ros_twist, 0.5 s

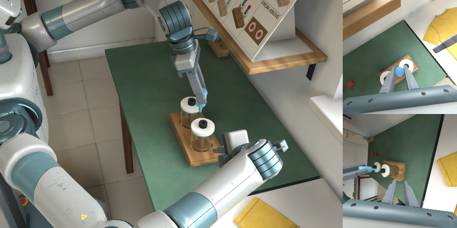R 580 -344 944, 0 71 -71, 1 -71 -71, 26. L 594 -154 1005, 31 -14 -94, -42 -91 0, 29. Base. Camera 251 -992 1720, 21 72 -66, 96 -27 1

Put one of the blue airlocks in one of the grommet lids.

right_twist: {linear: {x: 0.000, y: -0.001, z: 0.000}, angular: {x: 0.00, y: 0.00, z: 0.00}}
right_gripper: {position: 0.026}
left_twist: {linear: {x: 0.001, y: -0.042, z: -0.008}, angular: {x: 0.01, y: 0.00, z: -0.01}}
left_gripper: {position: 0.000}
cmd_vel: {linear: {x: 0.000, y: 0.000}, angular: {z: 0.000}}
